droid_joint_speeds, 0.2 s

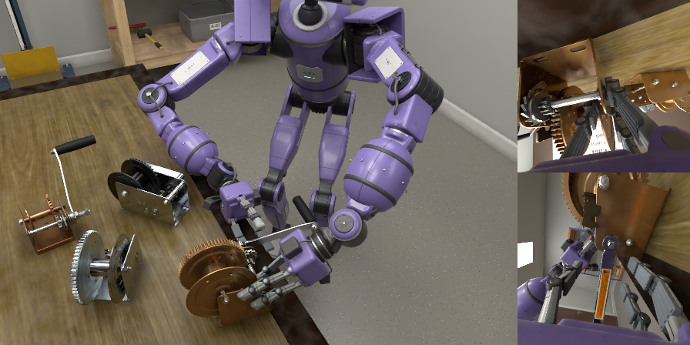R joints 76 58 -65 104 -61 -26 34, 697 34 78, 73 69 0, 0 0 -100, 80. L joints 130 53 -131 63 -143 -28 -107, 862 76 90, 50 -68 -53, 81 59 0, 19. Torso joints 294. Camera 1415 275 907, -73 -25 -64, -32 95 1

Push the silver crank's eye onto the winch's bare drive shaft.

[-0.16, 0.16, 0.05, 0.20, -0.07, -0.04, 0.02, 0.38, 0.00, 0.00, 0.00, 0.00, 0.00, 0.00, 0.00, 1.00, 0.000]
